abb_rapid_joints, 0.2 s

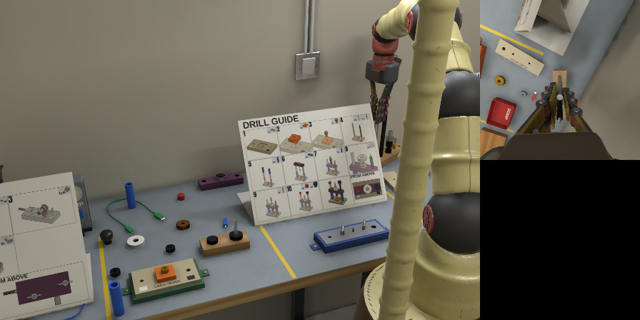R joints 26 29 21 59 0 71 -138, 679 -308 191, 0 0 -100, 93 38 0, 12. Torso joints 178. Base. Camera -503 656 765, 83 -33 -44, -39 -92 -3
MoveAbsJ [25.6,29.2,20.6,59.0,0.2,70.8,-137.7], vmax, fine, tool0;
g_MoveTo 12.0;
Set_torso [177.9];
Set_base [0.0,0.0,0.0];

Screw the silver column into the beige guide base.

MoveAbsJ [25.6,29.3,20.2,58.6,0.2,71.6,-137.8], vmax, fine, tool0;
g_MoveTo 6.2;
Set_base [0.1,0.1,0.0];
